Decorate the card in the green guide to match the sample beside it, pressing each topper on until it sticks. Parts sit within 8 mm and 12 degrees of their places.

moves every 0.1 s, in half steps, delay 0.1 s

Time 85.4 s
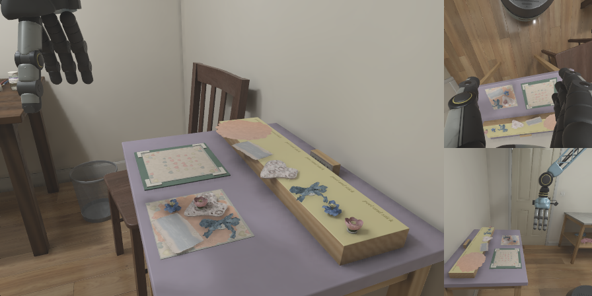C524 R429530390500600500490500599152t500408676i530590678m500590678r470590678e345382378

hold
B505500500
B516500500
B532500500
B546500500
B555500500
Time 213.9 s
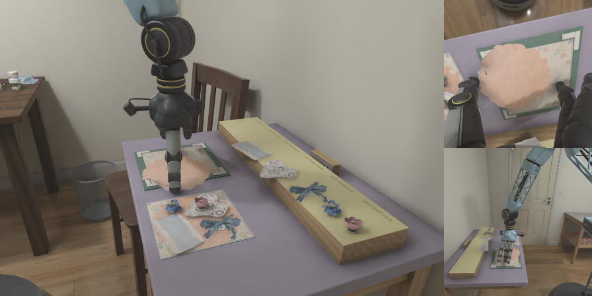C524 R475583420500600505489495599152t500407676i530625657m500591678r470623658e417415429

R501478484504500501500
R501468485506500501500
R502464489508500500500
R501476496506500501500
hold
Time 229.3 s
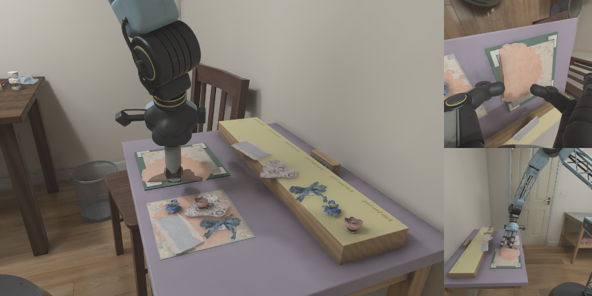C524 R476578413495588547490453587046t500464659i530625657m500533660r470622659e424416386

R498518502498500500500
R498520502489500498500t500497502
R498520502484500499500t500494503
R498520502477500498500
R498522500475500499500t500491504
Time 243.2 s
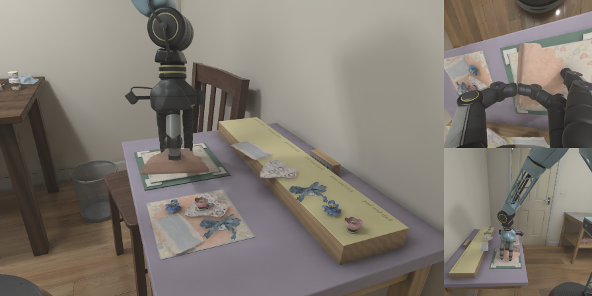C524 R476578416503597475489525596000t500488657i530593677m500506660r470594676e405423460

hold
hold
R500504502496500499500
hold
R498506502494500499500
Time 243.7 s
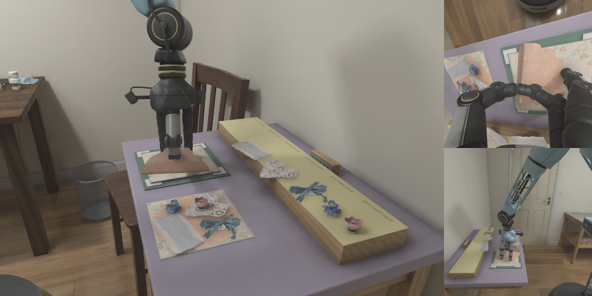C524 R476578416503597475489525596000t500488657i530593677m500506660r470595676e404422461

R498506502492500500500
hold
hold
hold
hold
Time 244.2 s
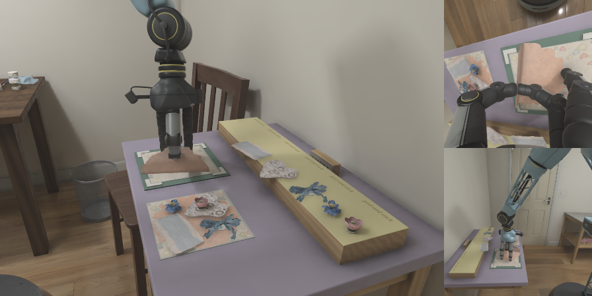C524 R476578416503596473489527596000t500488657i530594677m500506660r470595676e404423462

hold
R500506500494500499500
hold
R498508502492500500500
R498508502492500500500
hold
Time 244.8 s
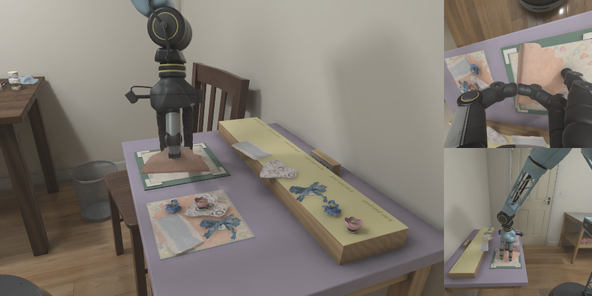C524 R476578417503596472489528595000t500488657i530594677m500506660r470595676e403424464

hold
hold
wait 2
R500510502492500500500
R498510502490500500500
R498510502489500498500
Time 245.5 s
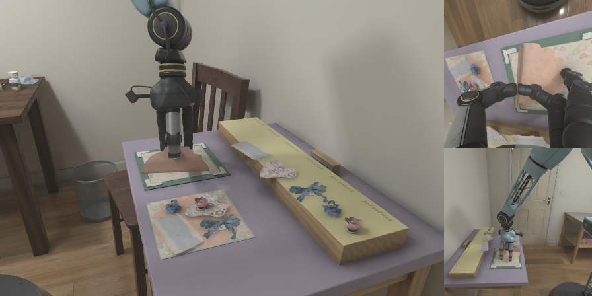C524 R476578417503596472489528595000t500488657i530593677m500506660r470594676e403424464

R498512502487500498500
hold
hold
hold
hold
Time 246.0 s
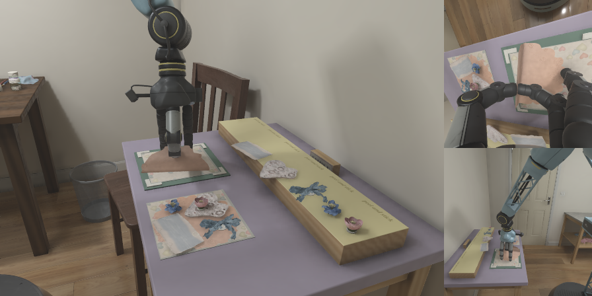C524 R476577417504595470489530595000t500488657i530593677m500506660r470594676e402425465

hold
R500510498498500500500t500510494m500483488
R499506494506500501500t500509494m500485489
R501498494506500501500t500508495m500486490
R500488498506500501500m500487491
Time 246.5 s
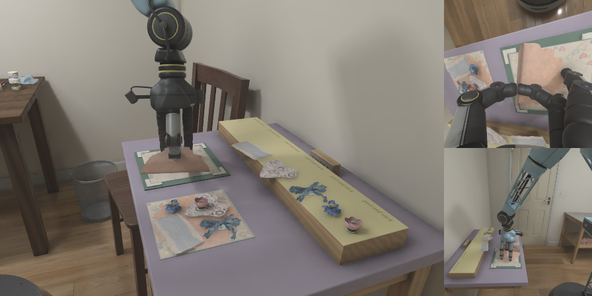C524 R476578416503597475489525596000t500488657i530594677m500506660r470594676e404422460

R498484502508500500500t500507496m500487492
R500484498513500502500m500488492
R500486498515500501500
R502486498513500502500
R500490500509500502500
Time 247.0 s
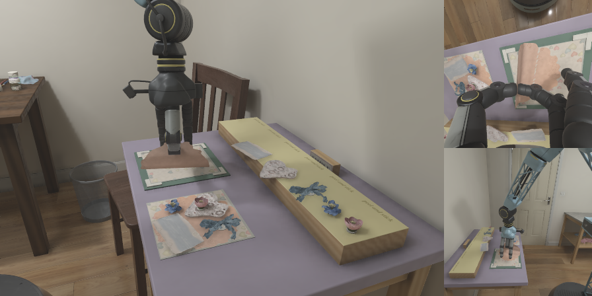C524 R476574416502599485489515598000t500488657i530594677m500506660r470594676e406415450

R500496500m500488493
hold
Rt500506497
hold
hold
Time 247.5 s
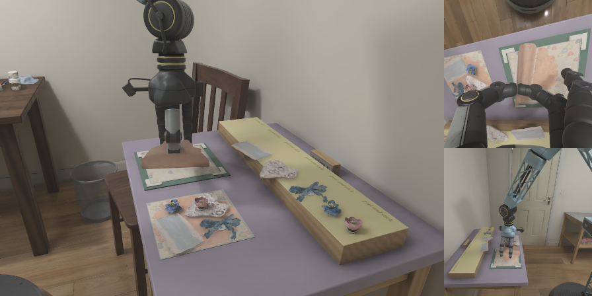C524 R476574417501599487489513598000t500488658i530594677m500506660r470594676e407414448

hold
R498492502504500499500
R499482504508500500500m500489493
R498472509515500501500m500490494e493472465
R499464516519500502500e491466455
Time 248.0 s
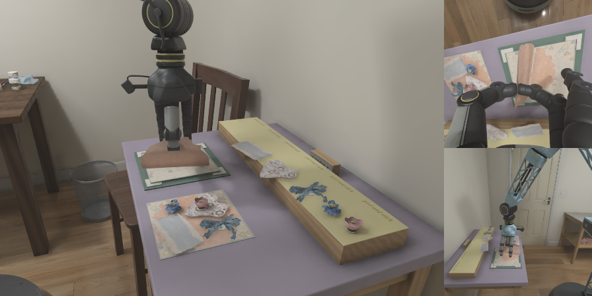C524 R476570418501600492489508599000t500488658i530594677m500506660r470594676e406411443

R497458525521498502500t500505497e490460447
R497454527523496504500
R494452534525492505500
R493450540529488504500
R491454547529484504500
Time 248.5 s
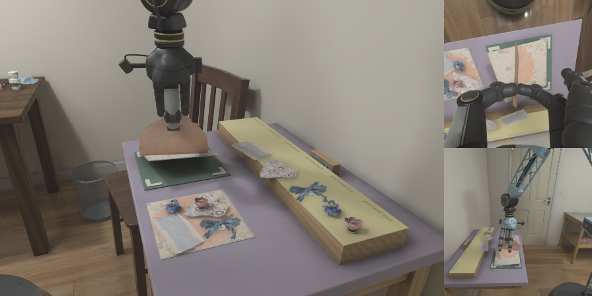C524 R474559426498599513483487598000t500488658i530594677m500506660r470594676e403400428

R491462549530484506500
R491472551528484507500
R493480546526484507500e512502469
R493490538522486506500
R494500530518488507500
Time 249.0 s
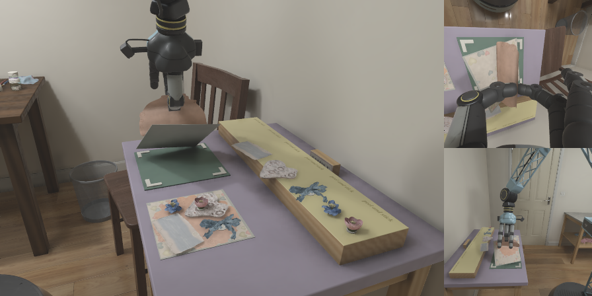C524 R472552439489594534471465589000t500488658i530594677m500506660r470594676e404398419

R496502519513494506500
R498502511511498504500
hold
hold
hold
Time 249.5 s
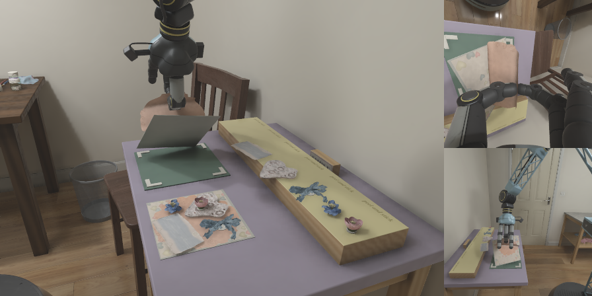C524 R471552442486590540470457585000t500488658i530594677m500506660r470594676e407400416

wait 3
R498500500
R498500498
R498500498
hold
hold
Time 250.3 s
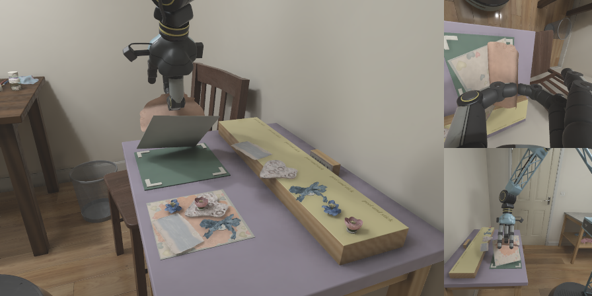C524 R471552442486590540470457585000t500488658i530594677m500506660r470594676e407400415

R500500500500498500500
hold
R501500496496500499500
R500500492491504498500
R501500485489506496500
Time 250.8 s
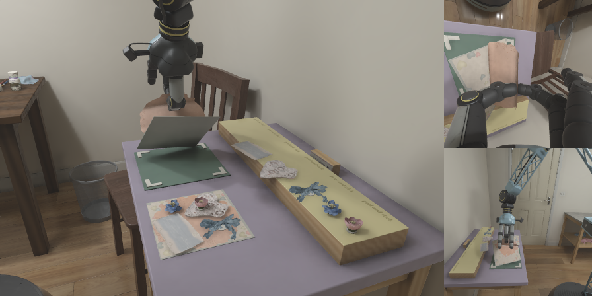C524 R471552441487592538470460586000t500488658i530594677m500506660r470594676e406399416

R502500479487508496500
R508504466483512495500
R508512458478516494500
R507524452474516493500e490504541
R509530451472516493500e495512550
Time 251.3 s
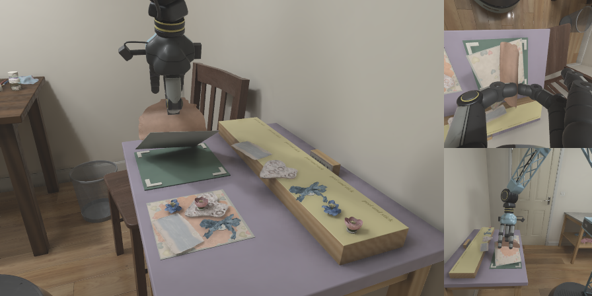C524 R473555431495597524478476595000t500488658i530594677m500506660r470594676e403398422

R509530462477512496500e501516547
R505526473481508498500
R504526477483508497500
R504526479485508497500
R502526481485504497500
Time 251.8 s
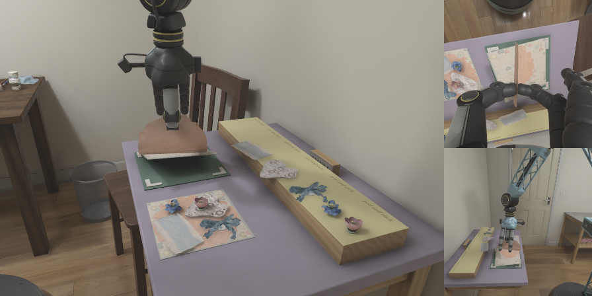C524 R475562423499600508487492599000t500488658i530594677m500506660r470594676e404403432

R502524481485502499500
R501524485487502498500
R502522487489502498500
R500514492492502500500
hold
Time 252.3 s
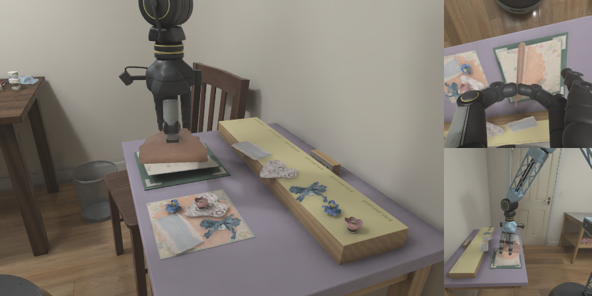C524 R475568419500600497489503599000t500488658i530594677m500506660r470594676e405408439

hold
R500500498
hold
hold
R501498504500500498500
R500498510501502496500
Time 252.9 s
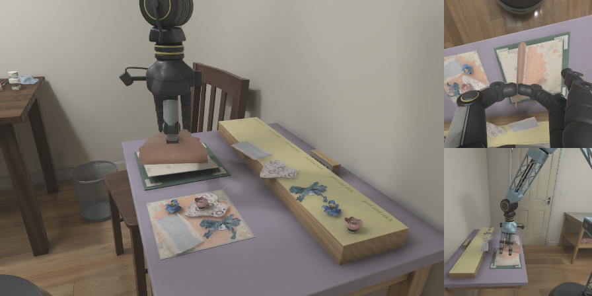C524 R475568419500600497489503599000t500488658i530594677m500506660r470594676e405408439

R499498516
R500500518502500498500
R500502520499500496500
R500502518499500496500
R499504515
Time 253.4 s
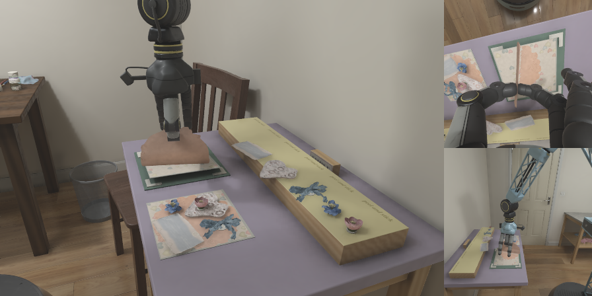C524 R475568424504600497490503599000t500488658i530594677m500506660r470594676e403407441

R500508508
R499510504
R500510502
R500510498
R501510494e506506501
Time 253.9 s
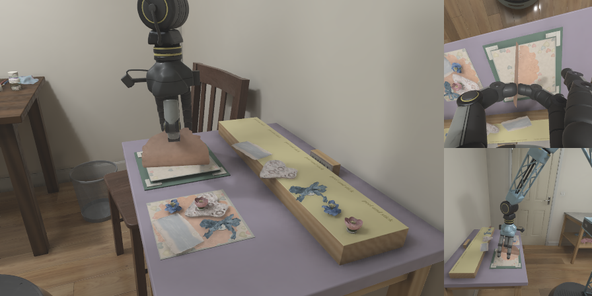C524 R475570426504600497490503599000t500488658i530594677m500506660r470594676e405408442

R500508492e506506501
R500508492e507504497
Re504502497
R500502498
hold
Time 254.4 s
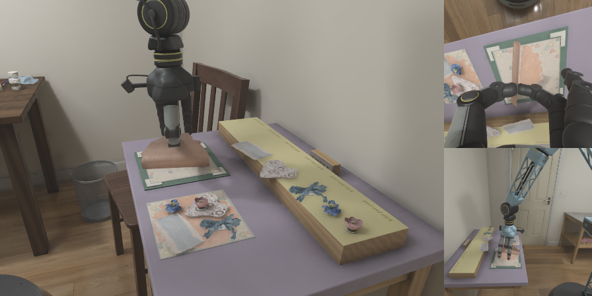C524 R475572424504600497490503599000t500488658i530594677m500506660r470594676e406409441

hold
hold
R499498496504498501500
R498498490509498502500
R498500480511500504500
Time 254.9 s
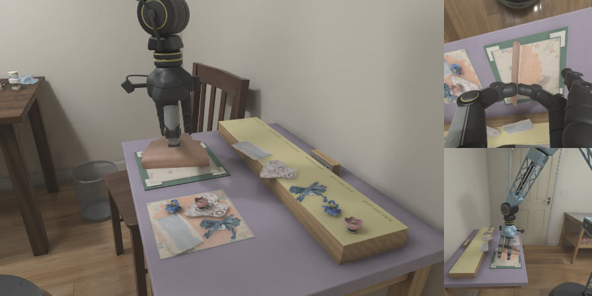C524 R475572424503600499489501599000t500488658i530594677m500506660r470594676e407409438

R500502478513500506500
R502504479517500505500
R502506477519500504500
R499508476517500505500
R500508478515500503500
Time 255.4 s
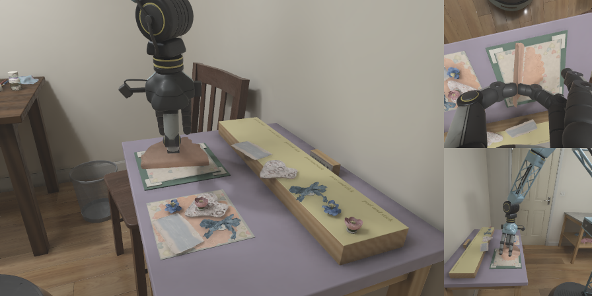C524 R475573418499599512489488599000t500488658i530594677m500506660r470594676e413408422

R501508484515500501500
R501506485513500502500
hold
hold
hold
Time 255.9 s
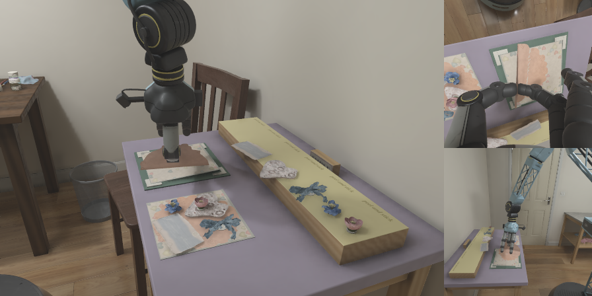C524 R475575415498598521489479597000t500488658i530594677m500506660r470594676e416409413

hold
R500500498
hold
R500500500
hold
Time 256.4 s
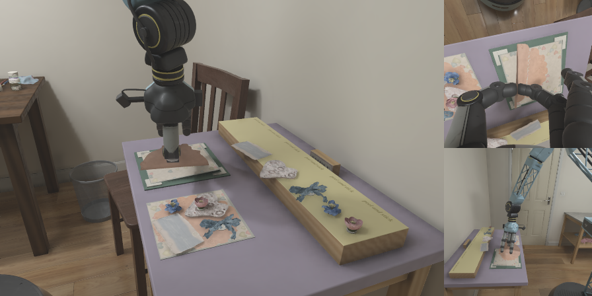C524 R475575415498598521489479597000t500488658i530594677m500506660r470594676e416409413

R500500500m500491495
R502502498
R503502495m500492495
R504502497
Rt500504498m500494497
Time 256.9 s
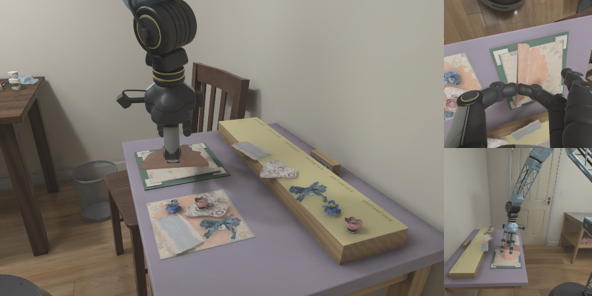C524 R476575414498598521489479597000t500488658i530594677m500506660r470594676e417409413

R501502504t500501499m500498499
R499502506t500499500m500499500
R500504508m500501500
R498508511t500499500e502506512
R499512515t500499500m500501500
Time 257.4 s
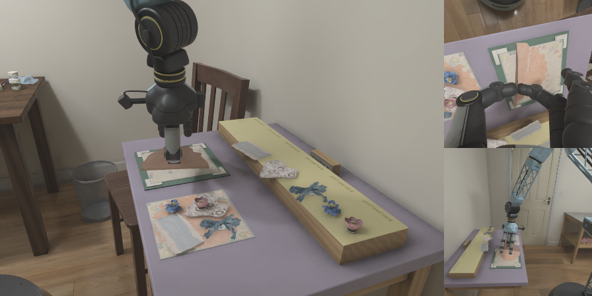C524 R476576416498598521489479597000t500486658i530594677m500507661r470594676e417410414

R497514517t500497500m500503500
R499516515498500500500t500492500i500510495m500508499r500510495
R497520515496500499500t500487501i500517491m500512499r500519490
R497522517496500499500t500487501i500517490r500520488
R498524519496500499500t500489501i500516489r500516489
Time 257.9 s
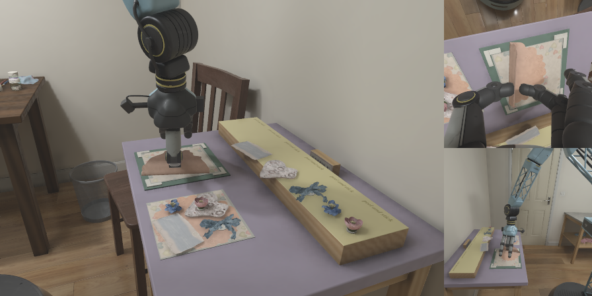C524 R475580420498598519489480597015t500478658i530606671m500516660r470608670e419413418

R499522516496500499500t500493500i500514489m500502500r500511491
R499520516494500499500t500496499i500512491r500509492
R497516515t500499499r500506495
R498514513496500499500t500501499r500504497
R498510511496500499500t500502500
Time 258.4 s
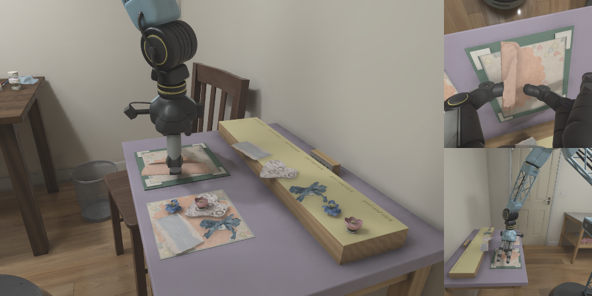C524 R475586424498599516489484598027t500470657i530624657m500520660r470623658e420416423

R498506511496500499500t500503500
Rt500504501
R498502500498500500500t500504501i500500499
Rt500504501
Rt500503502i500501499
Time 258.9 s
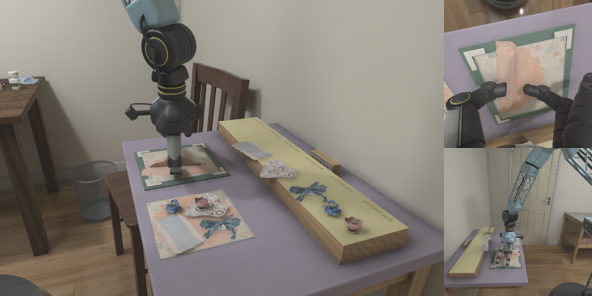C524 R475586425499599513489487599022t500474657i530623659m500520660r470624657e419417426

Ri500503497
R500502500i500503497
Rt500499502i500505496
Ri500503497
Rt500498502
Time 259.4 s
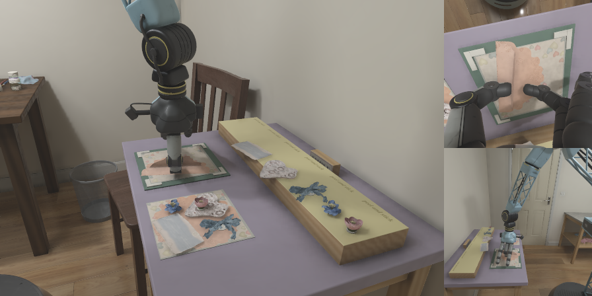C524 R475586426499599513489487599019t500478657i530621660m500520660r470624657e419417427

R500500498502500500500i500504496
R500496498504500501500t500497502
R501490494506500501500i500505496
R500488492t500497502i500505496
R502484487504500501500t500497501e499490484
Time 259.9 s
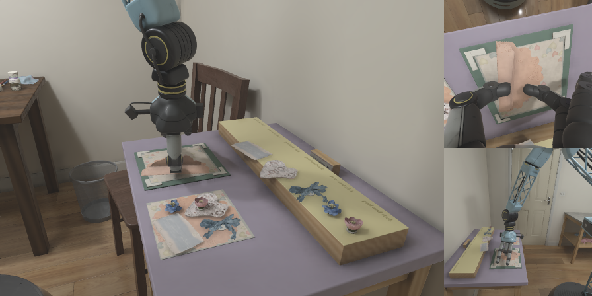C524 R475585425499599515489485598021t500476659i530623659m500520660r470624657e419415423

R502484487506498501500i500501499e499490482
R501484484506500501500i500501499e498490478
R500486482504500501500e497490476
R501486485t500500499e499492482
R502490487e498494490
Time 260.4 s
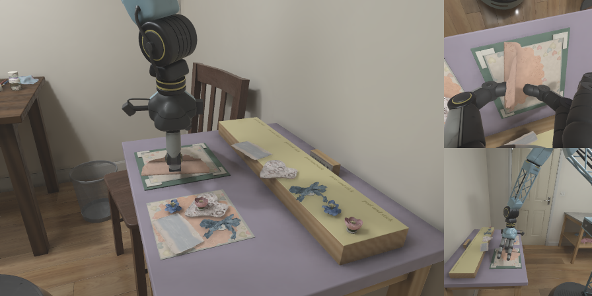C524 R475581421498598519489481597023t500474659i530623658m500520660r470624657e418413418

R500494492t500501499e497496496
R501498496e500500498
hold
Rt500501499
hold
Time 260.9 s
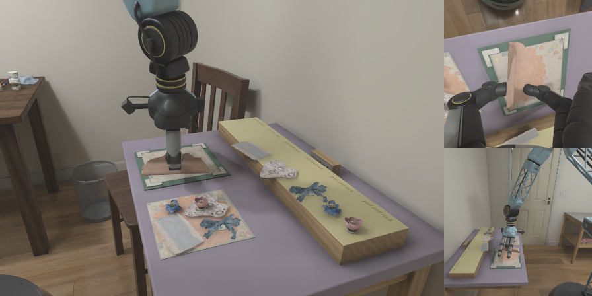C524 R476580420498598519489481597022t500474658i530623658m500520660r470624657e418413417

Rt500502499
hold
Rt500501500
Ri500501499m500498500
R500502498494500499500t500501500m500498499
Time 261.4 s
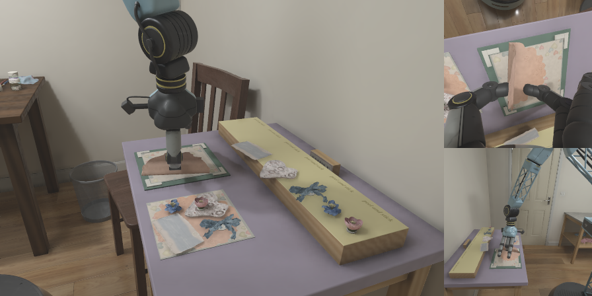C524 R476580420498598519489481597021t500476657i530623658m500520660r470624657e418413418

R500502498485500499500t500503499i500499501m500495498r500496503
R500502500479500498500t500505498i500495504m500492496r500493506
R500502498477500496500i500491507r500493506
R501502494475500497500t500504498i500491507m500494497r500492506
R501500494475500497500t500502500i500492506m500499500r500492506e475518592
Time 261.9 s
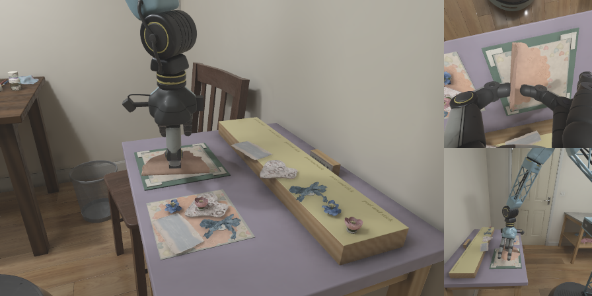C524 R475581419499600505488495599008t500480656i530616664m500512656r470618663e415414433

R501500496477500496500t500502499i500492505m500499499r500492506
R499498496479500498500i500492505m500499499r500492505
R501498496481500498500t500506499i500492505m500494499r500492505
R502498498484500499500i500492505r500493504
R500500500487500498500t500505499m500495499r500493504
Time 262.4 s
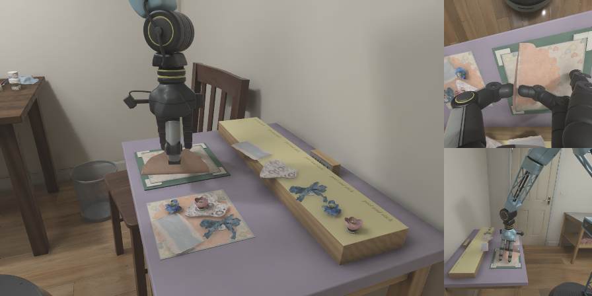C524 R476580417502599487489513598001t500484655i530605672m500508655r470606671e409419451

R500498500492500500500t500505499i500497502m500495499r500494503
R500500498496500499500t500505499m500495499r500495502
R500500500m500494498r500496502
Rt500505499i500501499m500493498r500496502
Rt500505498m500492497r500496502
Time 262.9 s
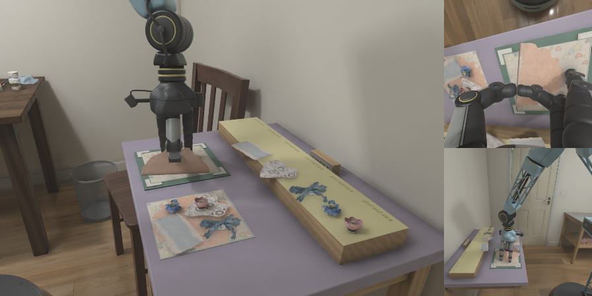C524 R476580417502598482489518598000t500487656i530601674m500506657r470598675e407420454

Rt500506498r500497501
Ri500498501m500492496
Ri500497501
Rt500506497m500491495
Ri500498501
Ri500497501
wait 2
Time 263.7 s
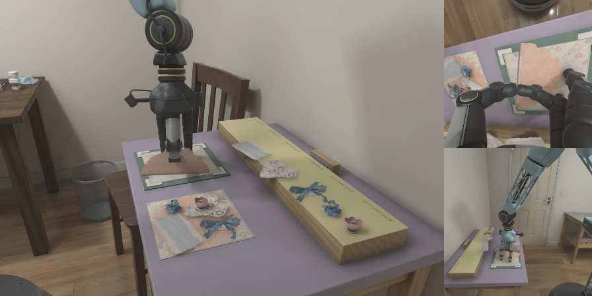C524 R476580417502598482489518598000t500487657i530595676m500506657r470594676e407420454

hold
R500500500498500500500
R500500500496500501500
R498498502494500499500
R498498502494500499500
hold
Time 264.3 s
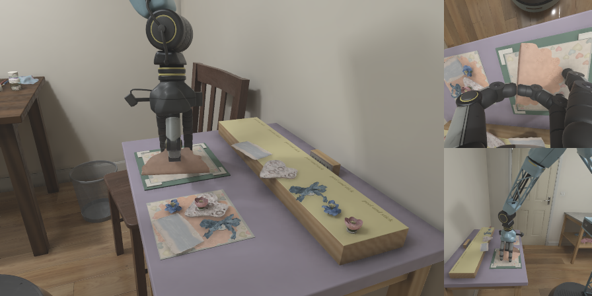C524 R476580418503598479489521597000t500487657i530595676m500506657r470595676e406421458

hold
R500502500
hold
hold
hold
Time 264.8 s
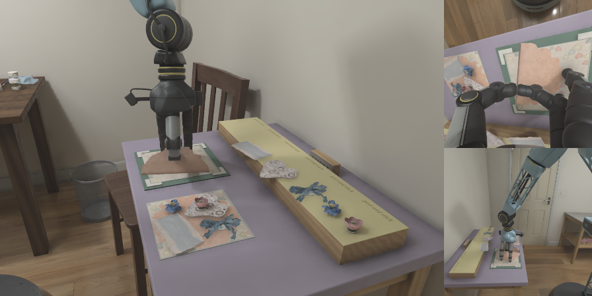C524 R476580418503598479489522597000t500487657i530595676m500506657r470595676e406421458

R500502500496500499500
R500500502494500499500
R501500504492500500500
R501502504492500500500
hold
hold
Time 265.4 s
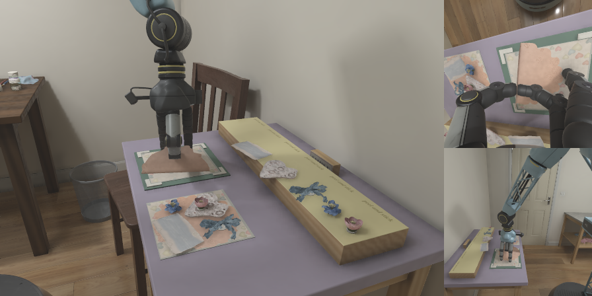C524 R476579418504597475489525596000t500487657i530595676m500506657r470594676e404422461

hold
hold
hold
R499502496498500502500t500509495i500501500m500486491r500502499
R500502490502500502500t500512494m500482488
R501502484511500502500t500512493i500499500m500481487r500501500
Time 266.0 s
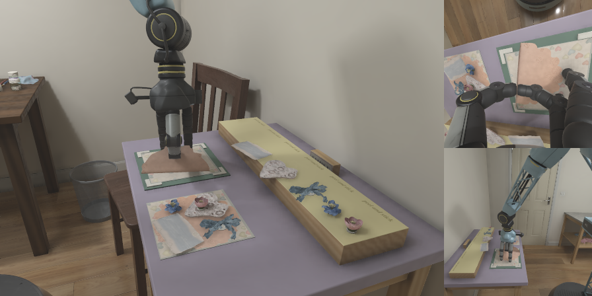C524 R476579418503597476489524596000t500487657i530596676m500506657r470595676e405422459

R502504479519500502500t500512493e531476427
R503506473525500503500r500499501e538476411
R503510471527500505500e541482406
R503510473529500504500r500499500e541486405
R503514475529500503500e539494407
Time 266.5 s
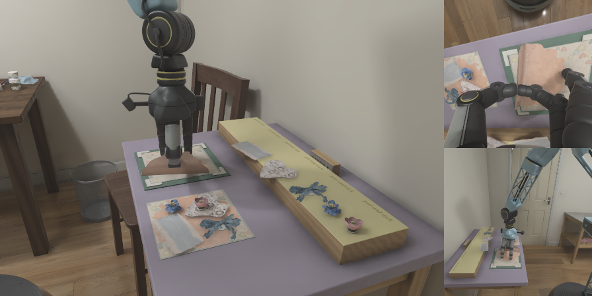C524 R476581412500600495488505599000t500488657i530594676m500506657r470595676e415417438

R502516479527500503500
R501516484523500502500
R502516489516500501500
R501516494513500502500
R500516498508500500500
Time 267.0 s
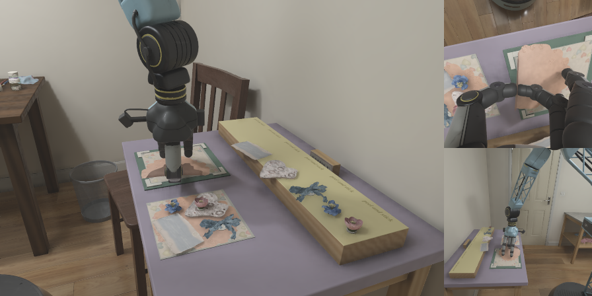C524 R477585408498599514489486598000t500488657i530595676m500506657r470595676e422418420

R499514496
R500506498502500500500
R500502500
hold
hold
